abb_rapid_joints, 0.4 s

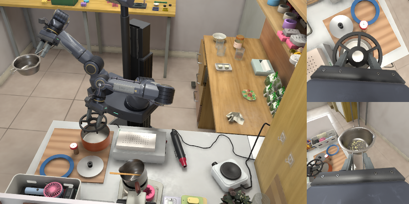R joints 67 32 138 97 104 -93 48, 417 -220 413, 79 1 -61, 1 -100 0, 33. L joints 42 46 93 110 -78 85 -117, 465 151 156, 42 -2 -91, -4 -100 0, 59. Torso joints 359. Base. Camera 1174 931 1165, -66 -39 -65, -54 84 3
T_ROB_R: MoveAbsJ [67.5,31.7,137.5,97.5,104.0,-93.3,47.9], vmax, fine, tool0;
T_ROB_R: g_MoveTo 33.0;
T_ROB_L: MoveAbsJ [42.4,46.2,93.3,110.5,-77.9,84.9,-117.3], vmax, fine, tool0;
T_ROB_L: g_MoveTo 59.1;
Set_torso [359.3];
Set_base [0.0,0.0,0.0];

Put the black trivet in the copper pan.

T_ROB_R: MoveAbsJ [67.5,31.7,137.7,97.6,103.9,-93.3,48.0], vmax, fine, tool0;
T_ROB_R: g_MoveTo 23.4;
T_ROB_L: MoveAbsJ [42.6,46.9,92.0,111.8,-79.2,83.7,-116.3], vmax, fine, tool0;
T_ROB_L: g_MoveTo 49.3;
